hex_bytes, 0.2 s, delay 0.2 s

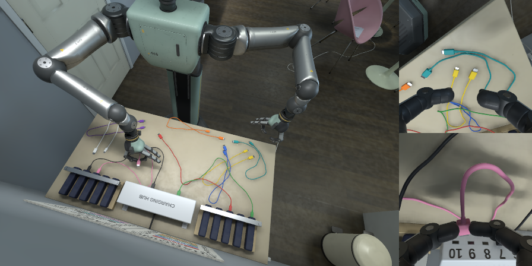R -266 903 304, 5 90 -42, 100 -3 6, 10, tips 0 -16 130, 23 97 134, 0 11 131, -23 103 128. L 387 828 422, -19 97 -14, 59 0 -81, 24, tips 0 22 129, 23 -102 129, 0 -20 130, -23 -102 129. Base. Camera 966, 4 89 46, 100 -5 0

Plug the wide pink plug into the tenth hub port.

7137D29238457DBA0BFFF800800800800800800800800800800800800800800800800800800CF0800800800800800800800800800800800800800800800
